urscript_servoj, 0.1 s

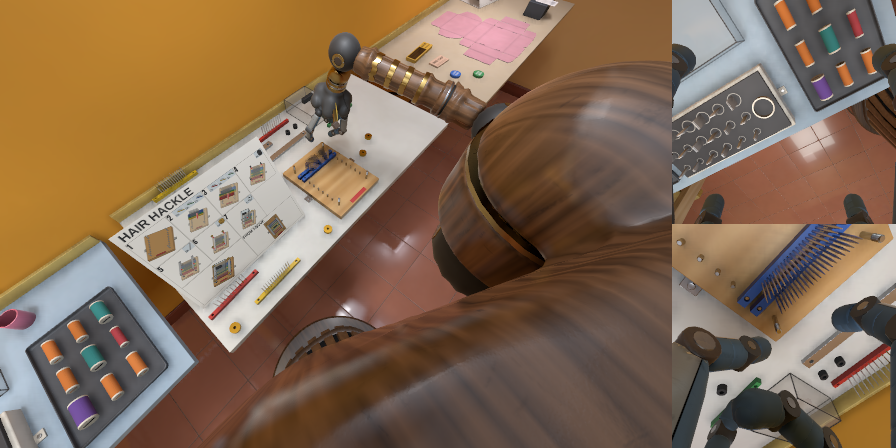R joints 69 68 -84 103 66 -84 14, 719 -417 144, 27 8 -96, 92 27 28, 0, tips 0 -30 179, 70 0 179, 0 -26 114, -69 0 179. L joints 104 91 -77 118 97 -101 135, 413 621 336, 0 0 -100, 50 -87 0, 195, tips 0 110 179, 110 0 179, 0 -110 179, -110 0 179. Torso joints 341. Base. Camera 89 -36 767, 40 -27 -88, -56 -83 0
servoj([1.2017, 1.1952, -1.4646, 1.7898, 1.1520, -1.4709, 0.2504]) # right
rq_move(255) # right
set_thumb([0.000, -0.030, 0.179]) # right
set_index([0.070, 0.000, 0.179]) # right
set_middle([0.000, -0.026, 0.114]) # right
set_ring([-0.069, 0.000, 0.179]) # right
servoj([1.8209, 1.5827, -1.3371, 2.0652, 1.6952, -1.7659, 2.3515]) # left
rq_move(0) # left
set_thumb([0.000, 0.110, 0.179]) # left
set_index([0.110, 0.000, 0.179]) # left
set_middle([0.000, -0.110, 0.179]) # left
set_ring([-0.110, 0.000, 0.179]) # left
set_torso([0.341])
set_base([0.000, 0.000, 0.0000])

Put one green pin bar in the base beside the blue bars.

servoj([1.1853, 1.2154, -1.4456, 1.6608, 1.1783, -1.4014, 0.1346]) # right
set_middle([0.000, -0.026, 0.113]) # right
servoj([1.8211, 1.5837, -1.3356, 2.0648, 1.6968, -1.7668, 2.3513]) # left
set_torso([0.340])
set_base([0.000, 0.000, -0.0003])
